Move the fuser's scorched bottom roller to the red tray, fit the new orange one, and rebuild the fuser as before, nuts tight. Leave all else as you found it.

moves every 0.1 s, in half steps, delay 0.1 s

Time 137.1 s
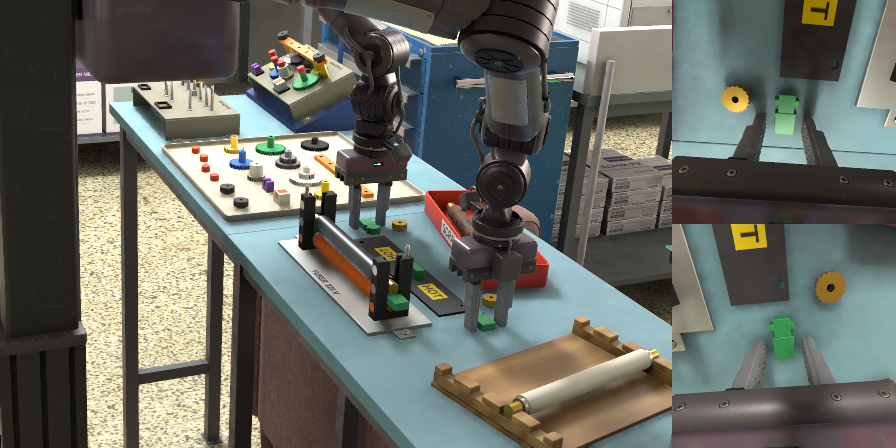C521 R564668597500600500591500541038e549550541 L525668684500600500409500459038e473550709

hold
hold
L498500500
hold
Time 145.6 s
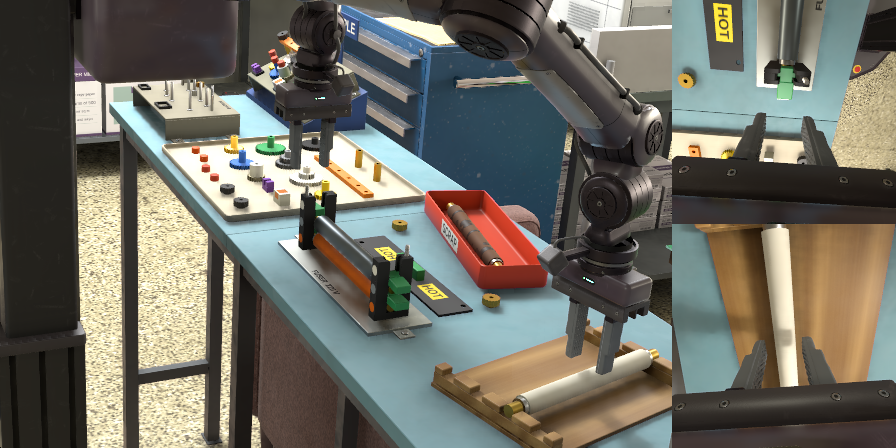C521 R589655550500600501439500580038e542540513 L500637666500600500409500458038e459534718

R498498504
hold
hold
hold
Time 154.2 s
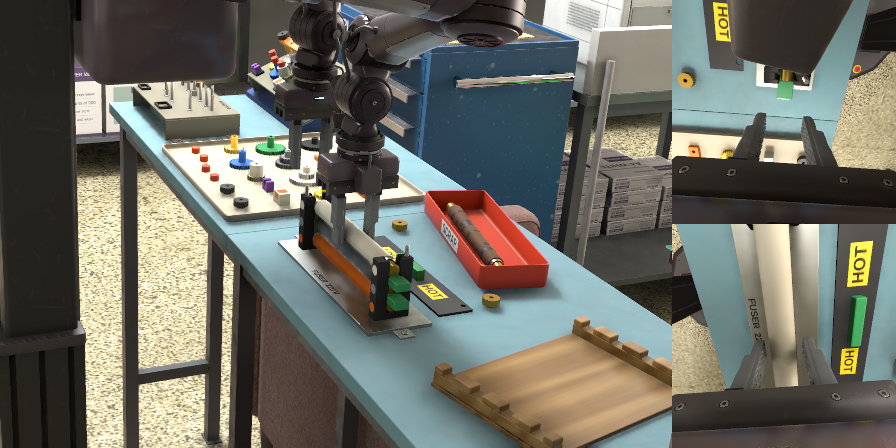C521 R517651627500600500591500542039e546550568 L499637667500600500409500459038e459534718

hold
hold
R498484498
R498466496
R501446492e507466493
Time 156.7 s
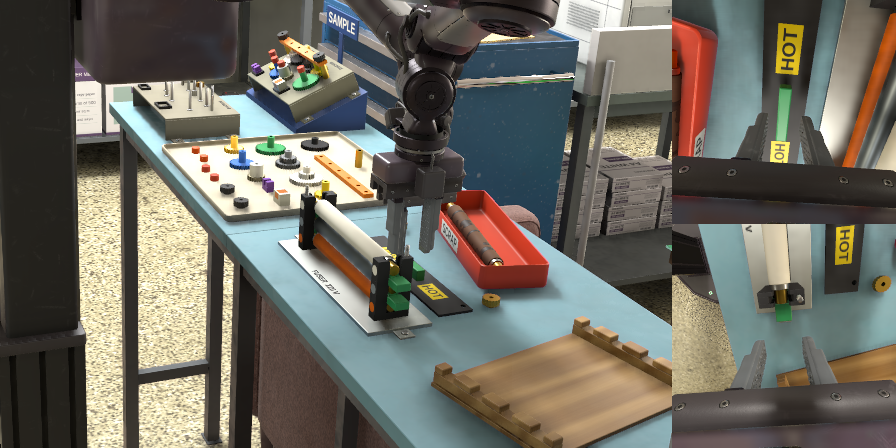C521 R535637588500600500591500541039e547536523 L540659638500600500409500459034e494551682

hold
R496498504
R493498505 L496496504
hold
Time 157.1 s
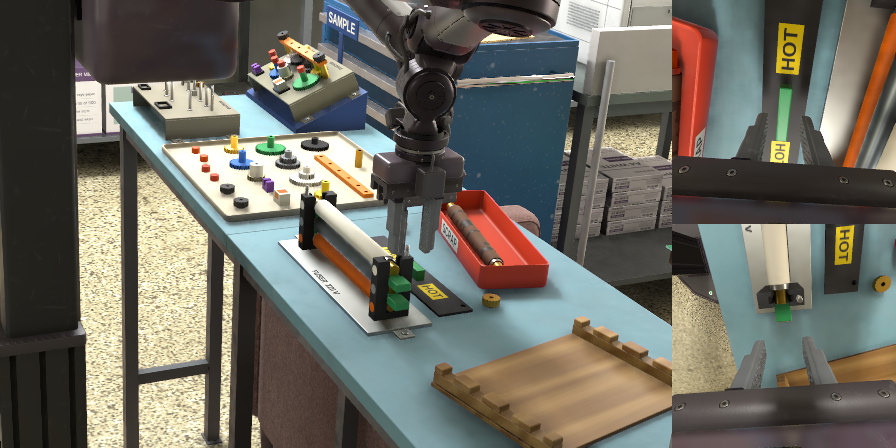C521 R535637589500600500591500541039e547536524 L540659638500600500409500459034e494550682

L498498502
hold
hold
L496508500
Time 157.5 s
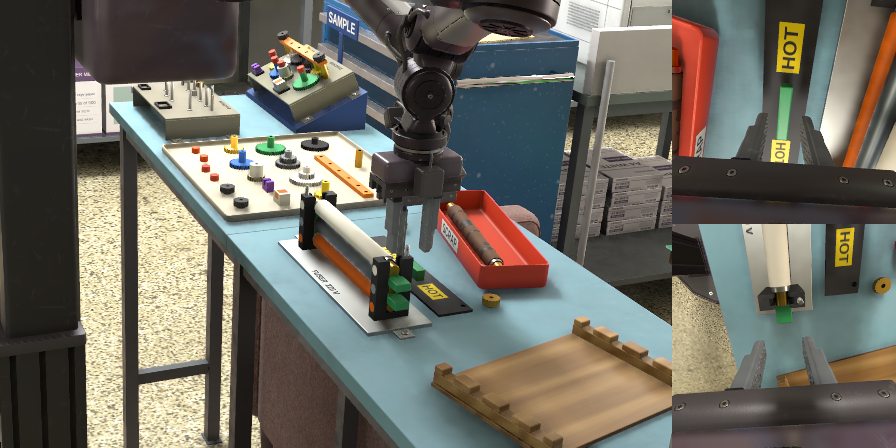C521 R534637589500600500591500541039e547536524 L540659638500600500409500459034e494550682

L496518500
L498524500
L498524502
L496520502
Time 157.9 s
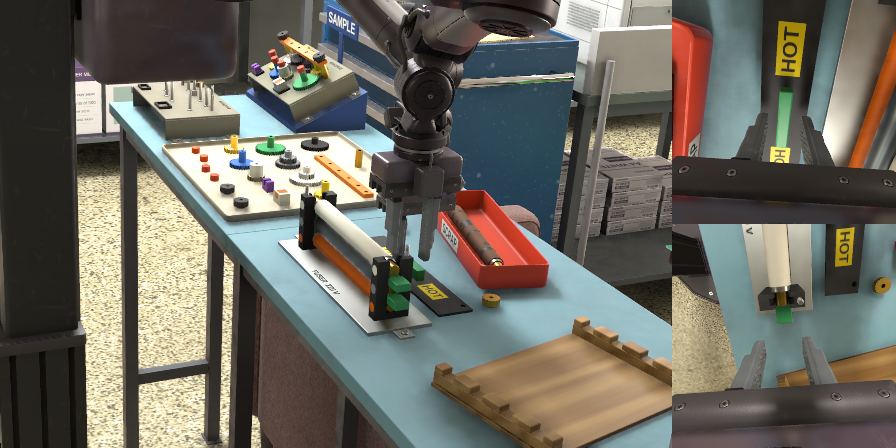C521 R534637589500600500591500541039e547536524 L540664638500600500409500458034e494553681

L496518500
hold
L498502502
L498498502500500500473
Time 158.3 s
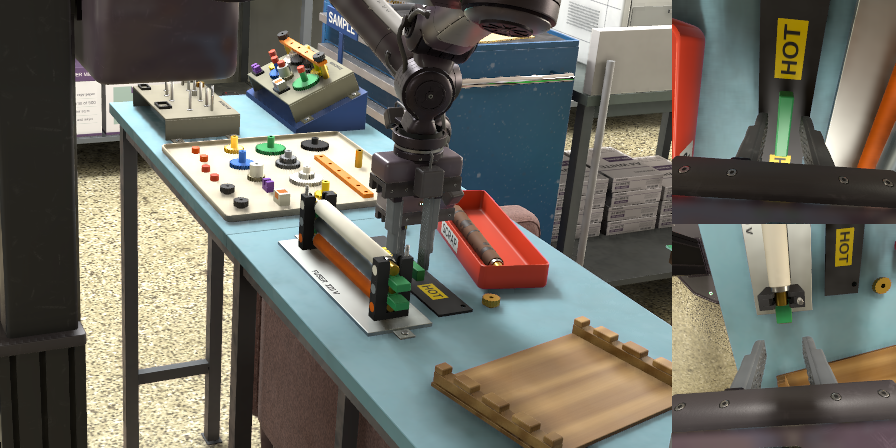C521 R534637589500600500591500541039e547536524 L540666638500600500409500458034e494555680

L496498502
hold
hold
hold
hold
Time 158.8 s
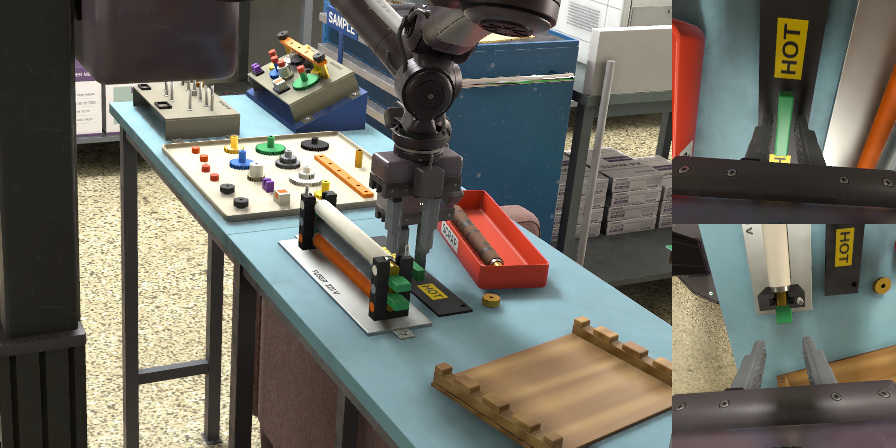C521 R534637589500600500591500541039e547536524 L540666638500600500409500459014e494555680

hold
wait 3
L498480502
L498456502e503472510
L498426500e502454518
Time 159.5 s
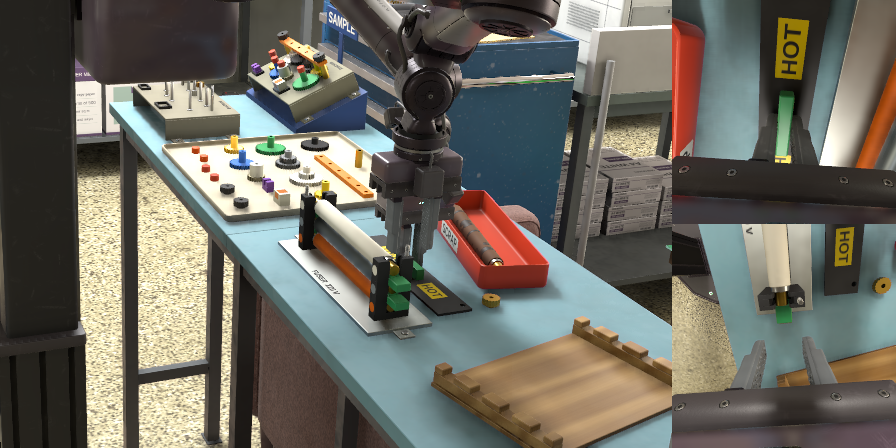C521 R535637589500600500591500541039e547536524 L540664638500600500409500458013e494552681

L494404499e500446522
L486394497e495444526
L473398491e494444523
L448416481
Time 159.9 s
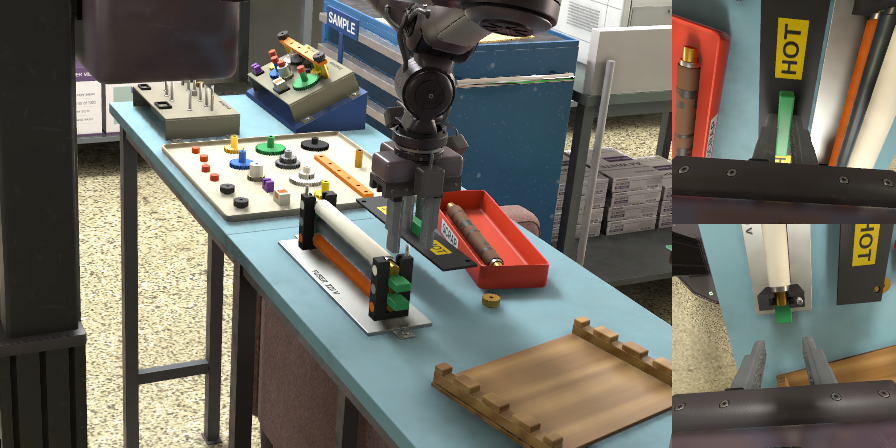C521 R535637589500600500591500541039e547536524 L538643637500600500409500458013e493540688

R498498502 L427440470
L413472465
L413498465
L438520476
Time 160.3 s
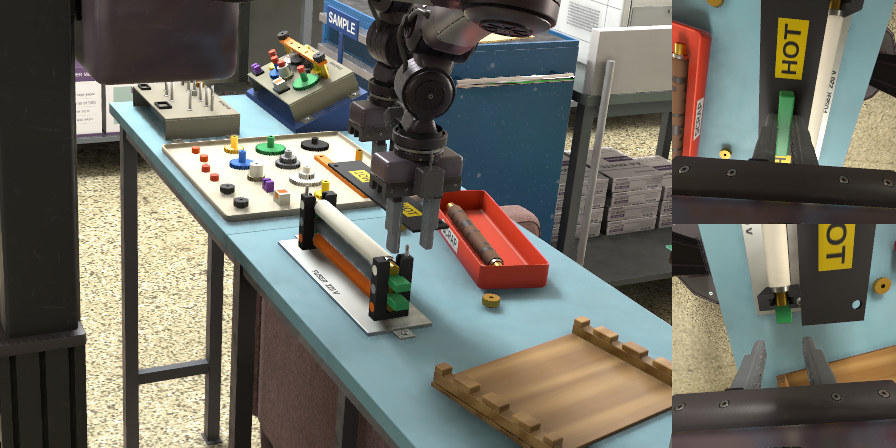C521 R534637589500600500591500541039e547536524 L523633631500600500409500459013e491538691

L469530489
L488520497
L496506500
hold
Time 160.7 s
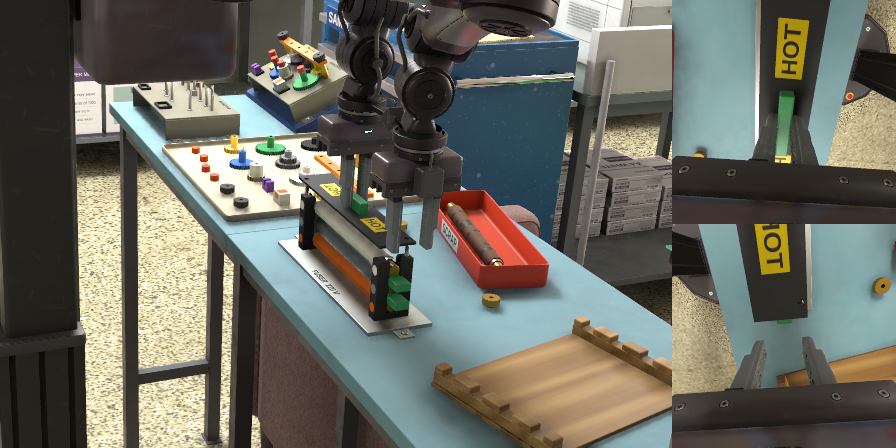C521 R535637589500600500591500541039e547536524 L517637628500600500409500459013e491541691

hold
hold
hold
hold
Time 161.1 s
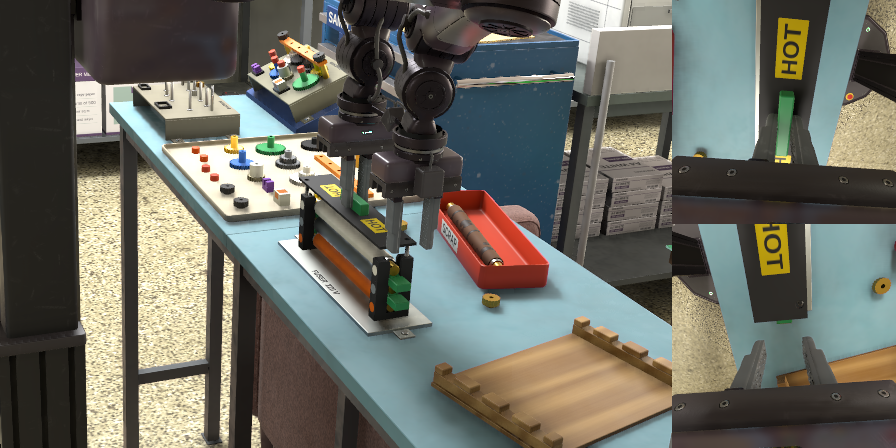C521 R534637589500600500591500541039e547536524 L517637628500600500409500459013e491541691

L500498500
hold
hold
hold
L496502502
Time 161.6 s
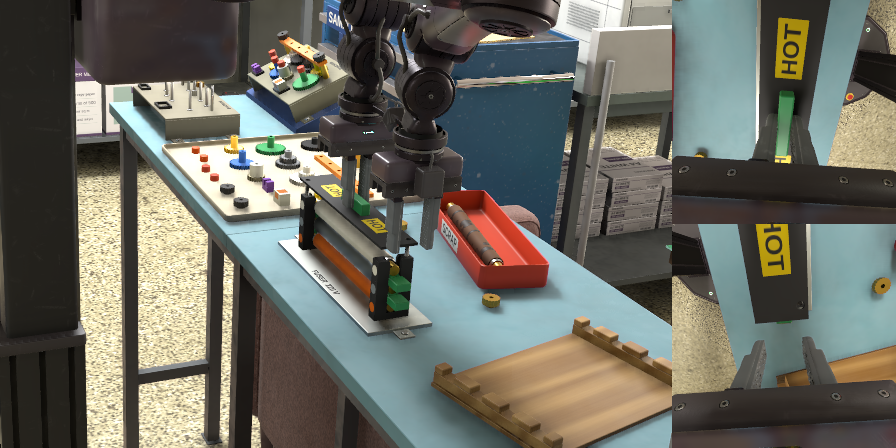C521 R535637589500600500591500541039e547536524 L517637628500600500409500459013e491541691

L496506502
L498510502
L498510502
hold
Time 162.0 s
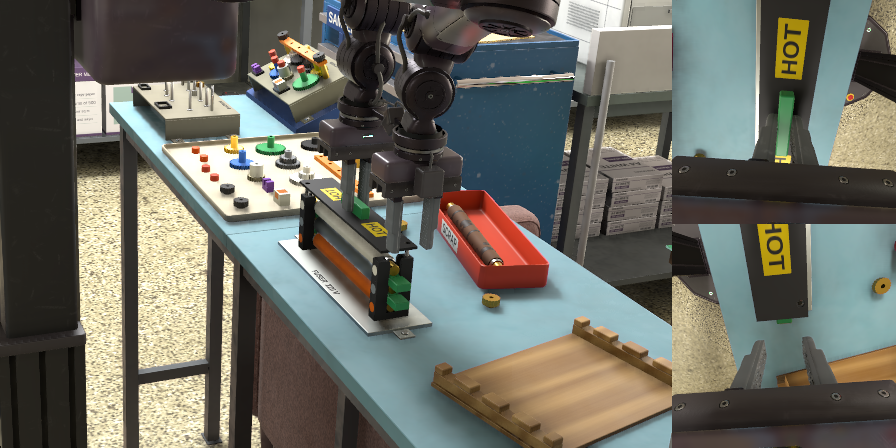C521 R535637589500600500591500541039e547536524 L517639628500600500409500458013e491542690

hold
hold
L496504502
L496510502
L496512500
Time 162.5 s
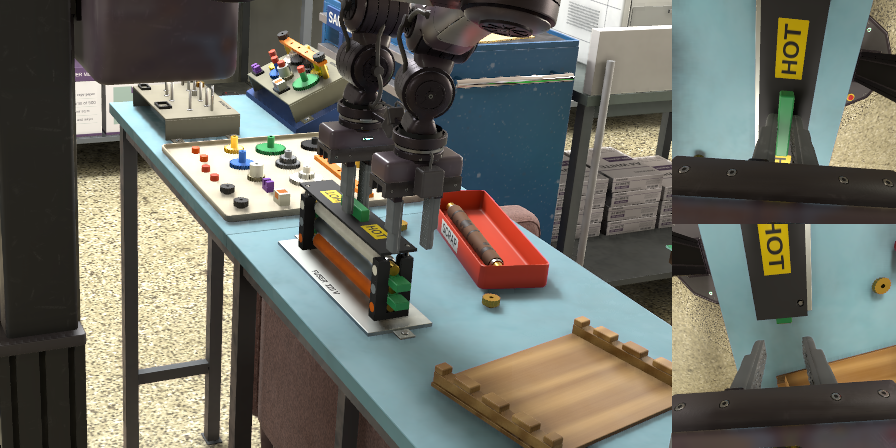C521 R535637589500600500591500541039e547536524 L517640628500600500409500459013e491543690

L498510500500500500521e502500496
L498506502
hold
hold
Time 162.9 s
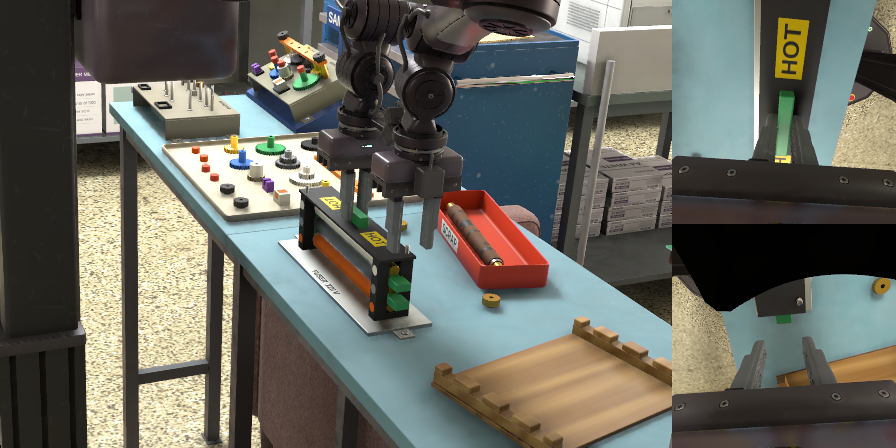C521 R535637589500600500591500541039e547536524 L517643628500600500409500459013e492543690

hold
hold
hold
hold
R509494509500498500500 L498486502
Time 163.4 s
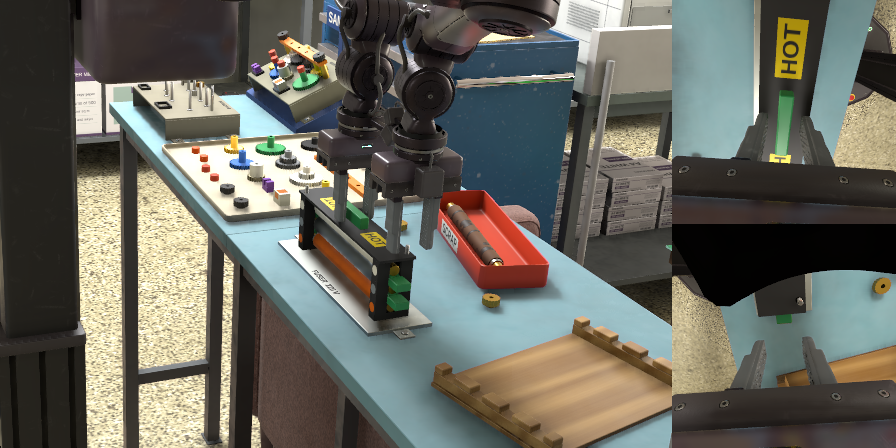C521 R535637589500600500591500541039e547536524 L517642628500600500409500459034e492543690

R522490518500488500503 L501472508
R524492523500454498500 L509468529
R524496523500420498500 L517470552500500500508
R531498527500406500500e509480533 L523482571
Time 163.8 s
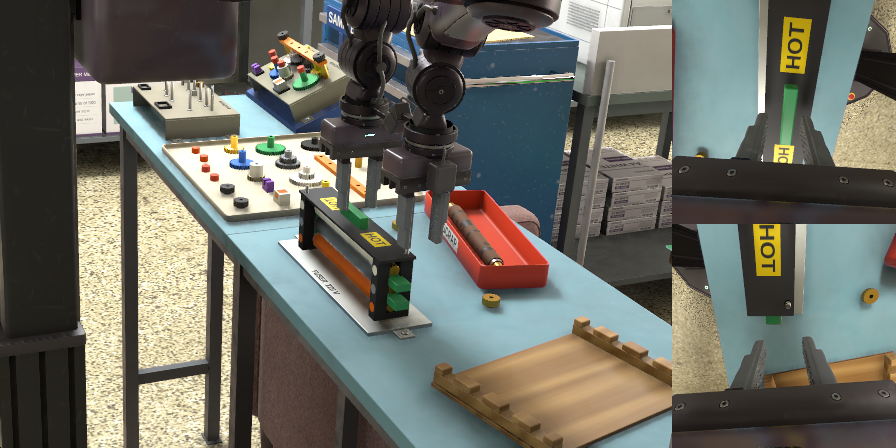C521 R539636593500600500578500562042e548535528 L519637632500600500409500459034e489539694

R539498532500404500500 L528494579
R544498537500402498500 L530498583
R545498535500400498500 L532498584
R545498535500400500500 L532500582e477490526
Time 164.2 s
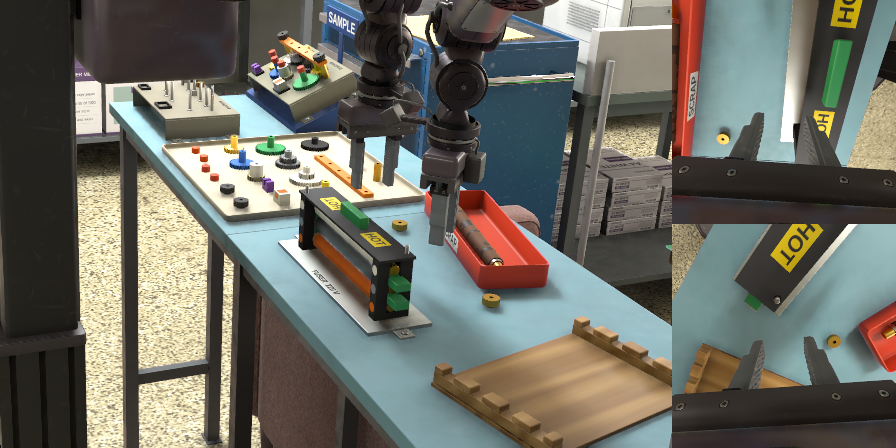C521 R549636600500600500516500599042e550531536 L525636650500600500409500459042e482536702

R545498533500402500500e505480553 L530500581e480488522
R539502530500402498500e503478553 L530500581e484492516
R535506528500402498500 L530506579500500498500e486500515
R530512523500402498500 L526522575e495508508
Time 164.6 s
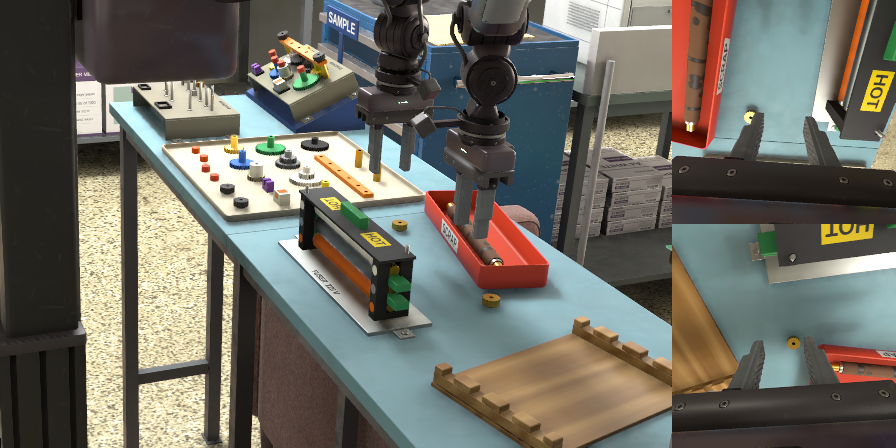C521 R558637607500600500444500583042e550526546 L533636668500600500409500459042e478535707

R528514521500408498500e500502538 L525538567
R530536521500434500500e502530542 L519558550
R532562523500464500500e501552550 L511572531
R524580517500484500500 L505574515
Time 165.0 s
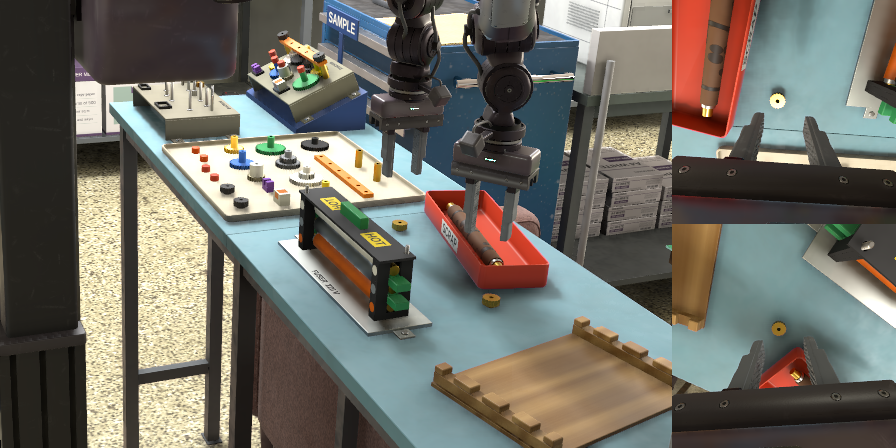C521 R565643613500600500408500539042e550531555 L538647681500600500409500459042e479540705

R511584507e497576532 L502568504
R500568502 L498550498
R496546496 L496530496
R496520496 L496514498
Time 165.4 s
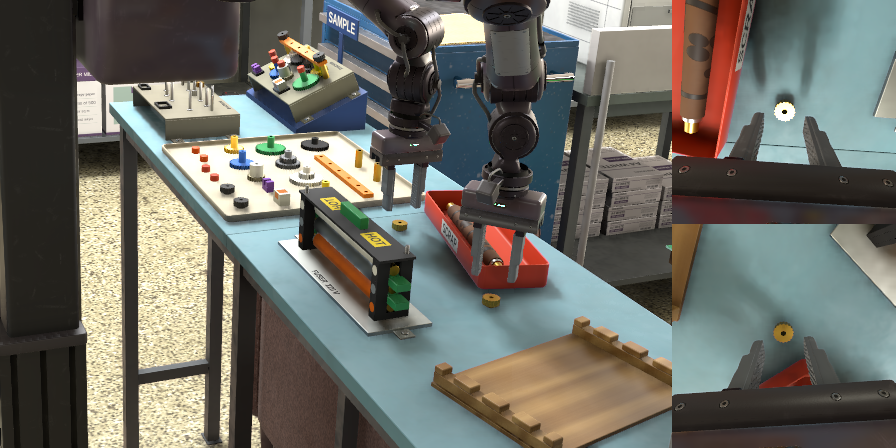C521 R568660615499600499406500535042e549543560 L539660683500600500409500459042e481547703

hold
R498498500
hold
hold
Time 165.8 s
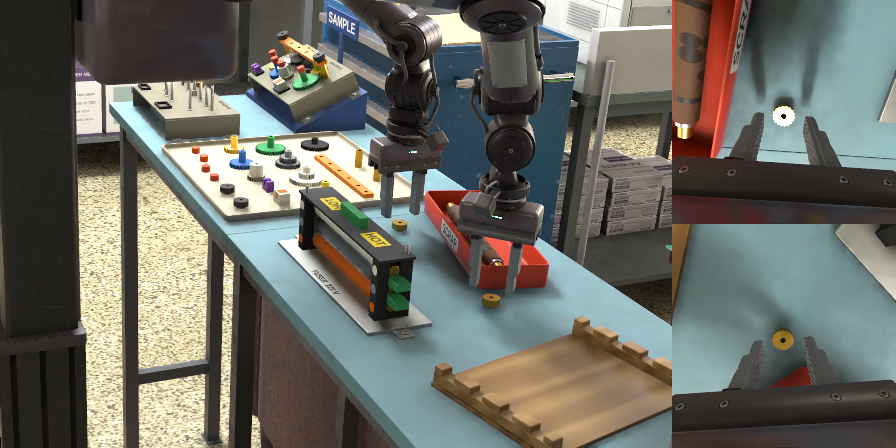C521 R568661615500600500406500535042e549543560 L538661683500600500409500459042e481548702

hold
L498496496
R498498496
hold
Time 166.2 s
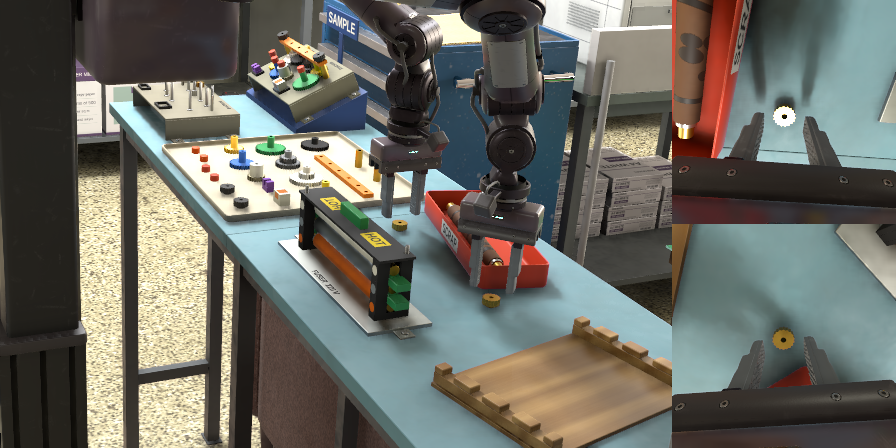C521 R568661615500600500406500535042e549543560 L538661682500600500409500459042e481548702

hold
hold
R498512498 L498512498
R498524500 L498524498
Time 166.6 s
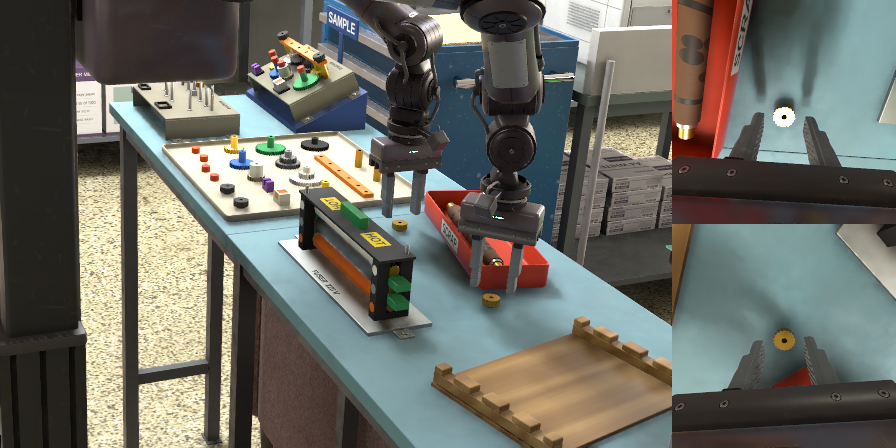C521 R568661614500600500406500535042e549543560 L539661682500600500409500459042e481548702

R498528500 L496530500
R498526500 L498526500
R498514498 L498514500
R496502498502500498500
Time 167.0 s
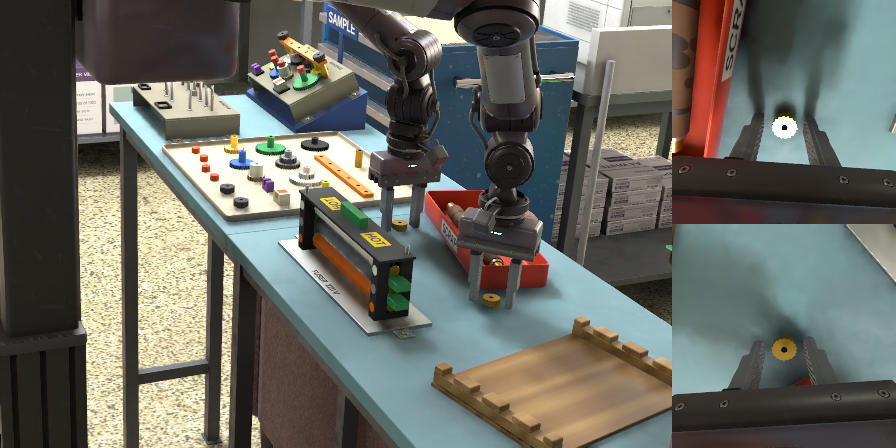C521 R568668615500600500406500535042e548548562 L539668682500600500409500459042e482552700

hold
R496498498500500500460 L496498498500500500460
R498498498500500500460 L498498500500500500460
R498500498500500500460 L498498500500500500460
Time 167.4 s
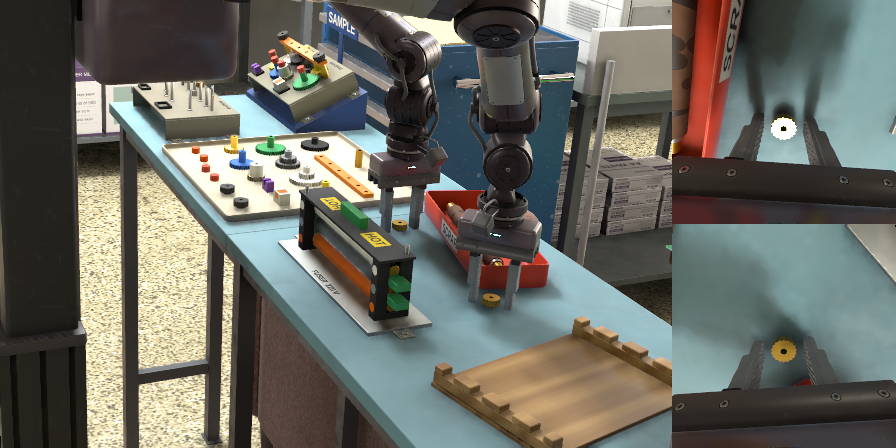C521 R568668615500600500406500535039e548548561 L538668682500600500409500459041e482552700

R498500498500500500461
L498498498500500500474
hold
hold
L496498500
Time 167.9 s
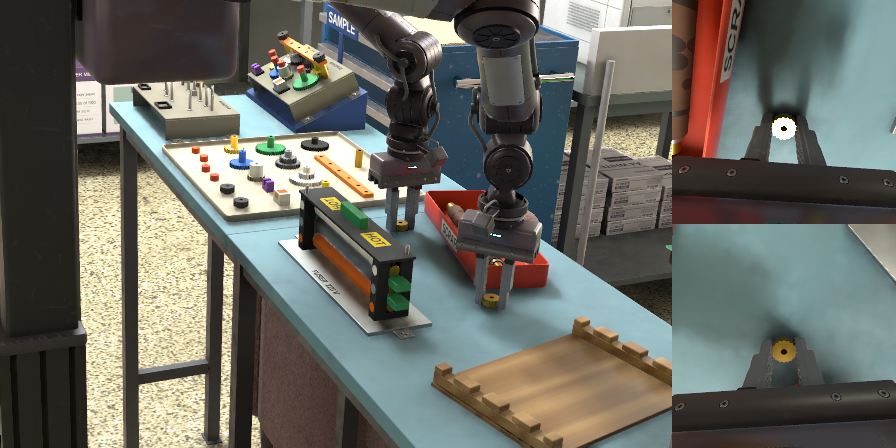C521 R568668614500600500406500535023e548548561 L539668682500600500409500459023e482552700

hold
hold
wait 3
R498484498 L498480500
R498464498 L498456500
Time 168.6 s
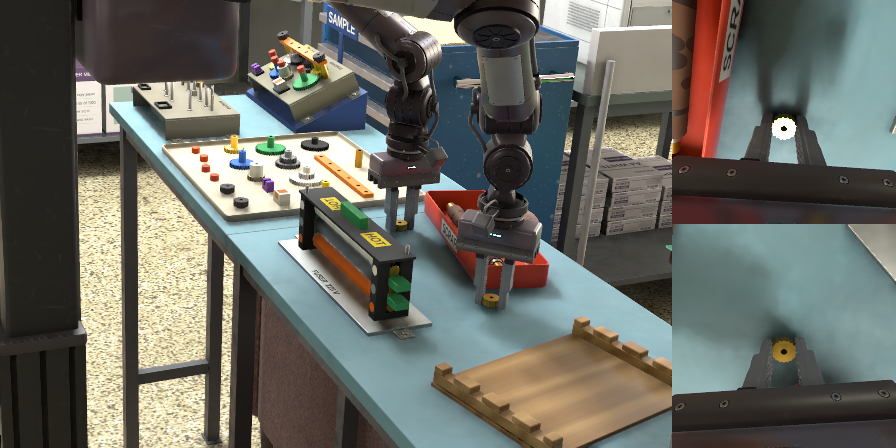C521 R568667614500600500406500535023e549547561 L538666682500600500409500459023e481551701

R498440500 L498428498e497456514
R496424500 L494410495
R492412495 L485400490
R487410493 L474400483
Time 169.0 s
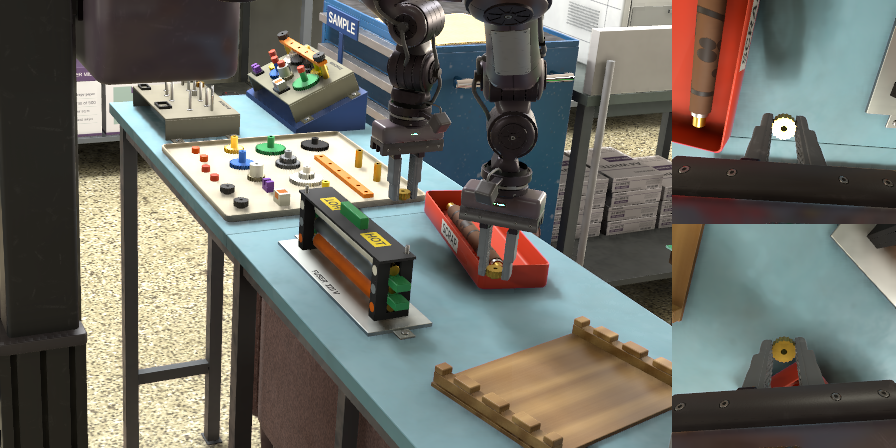C521 R568651614501600501406500535023e550537555 L537648682500600500409500459023e478540706

R471414489 L453416469
R452424481 L434438455e471466523
R434446473 L419462443e474478519
R421468468 L414482439e478496514
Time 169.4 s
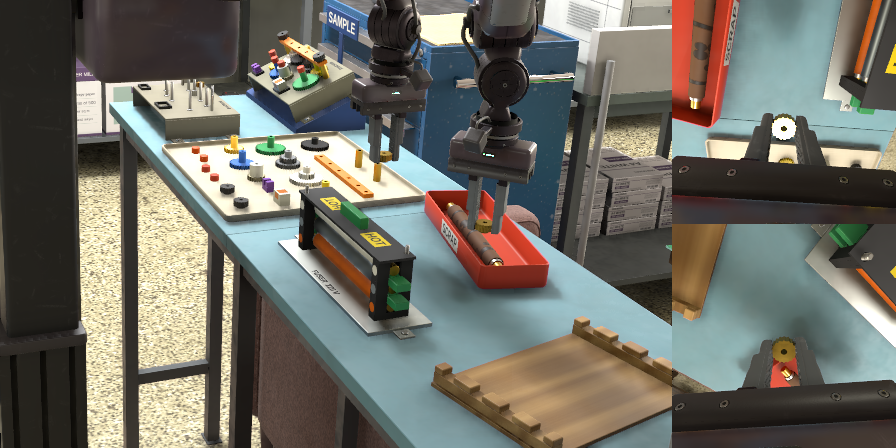C521 R558635610501600501406500535023e550527546 L525634672501600500409501459023e470532712

R415486465e496500481 L412496439e485506510
R415496465e498498478 L414500439e489508505
R423506468 L418506439e500512500
R432516473 L423512446e506518499
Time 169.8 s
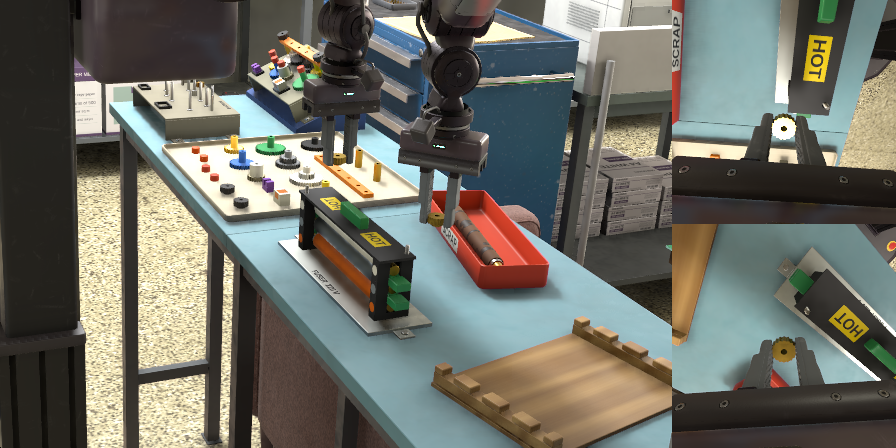C521 R542634604501600500406501535023e550526541 L508634661501600500409501459023e468533714

R456524481 L449520465e508516497
R481526492 L477528486
R494516499 L492522495
hold
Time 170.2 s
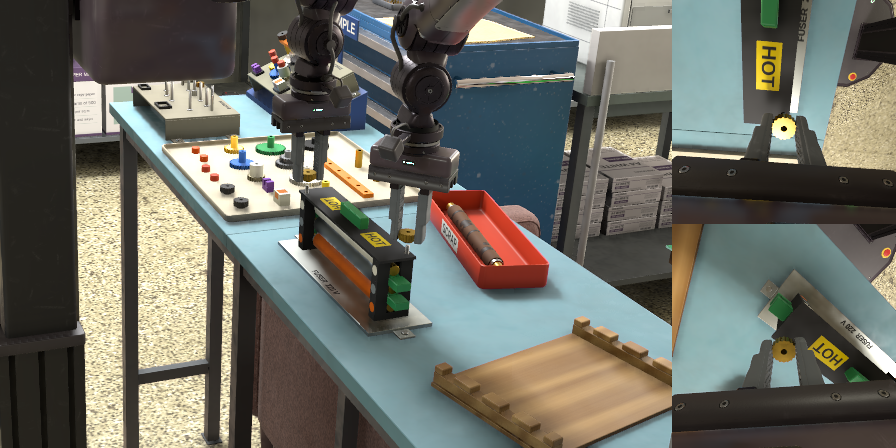C521 R535639601500600500406500535023e550530540 L499639654500600500409500459023e469537713

hold
R496498498
hold
hold
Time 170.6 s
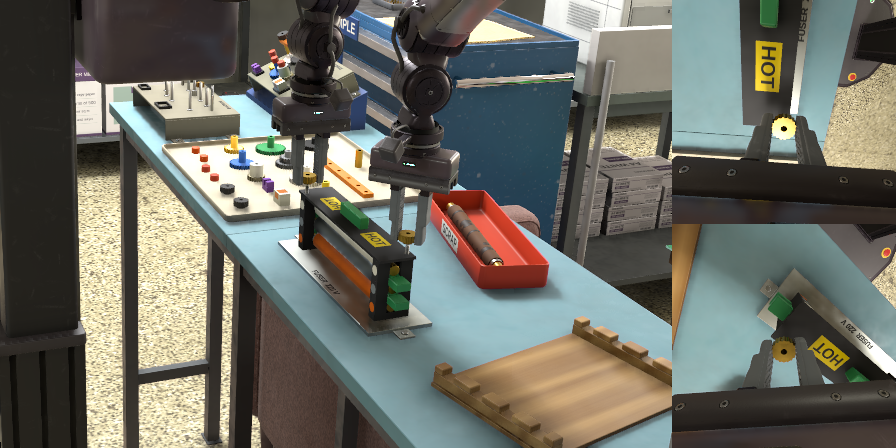C521 R535639601500600500406500535023e550530540 L499639654500600500409500459023e469537713

R498502500 L500502500
R500506500 L500506500
R500508500 L498508500
R498506500 L498506500
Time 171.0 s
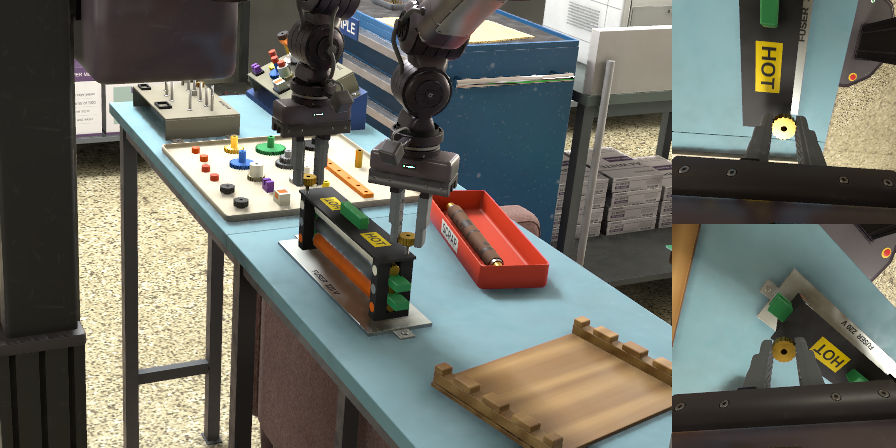C521 R535640601500600500406500535023e550531540 L499640654500600500409500459023e469538713

R496504498 L498504500
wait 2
L496498498
hold
R496504498 L498504498
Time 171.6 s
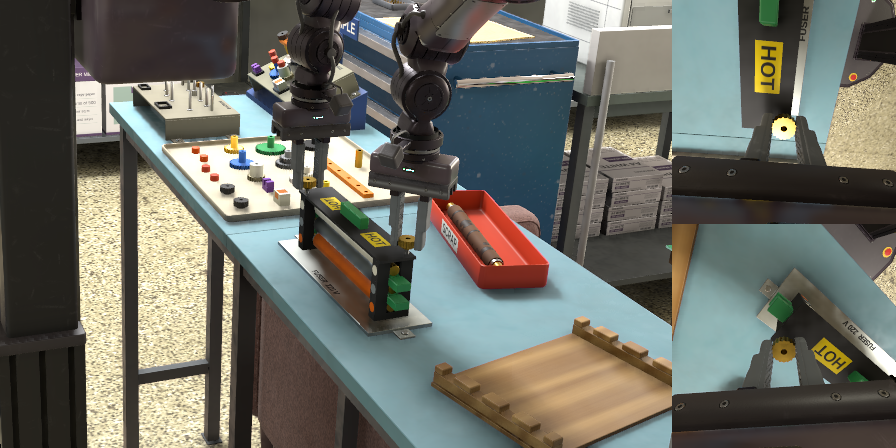C521 R535641601501600501406500535023e550531540 L499641654500600500409500459023e469538713

R496508498 L498508498
R496506498 L498506500
R496502498
hold
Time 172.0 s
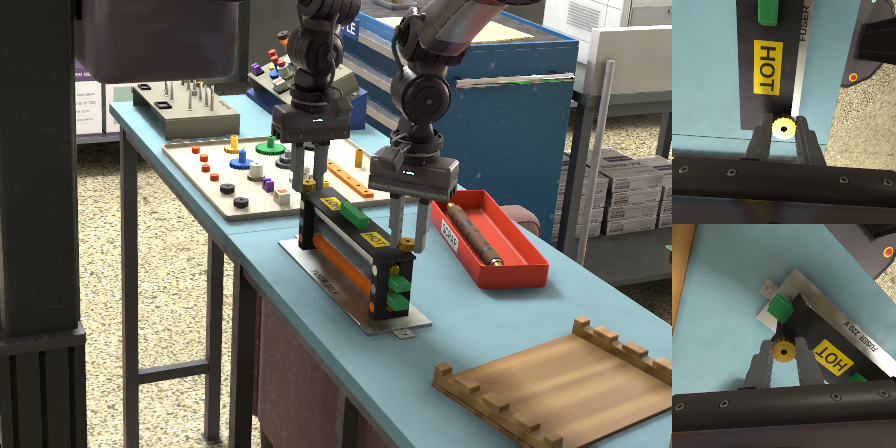C521 R535642601501600500406500535023e550532541 L499642654500600500409500459023e469539713

hold
R496502498500544502500 L498502498500546500500
R496502498500586502500 L498502498500594500500
R496502498500600500500e501520494 L498502498500612500500e515476490
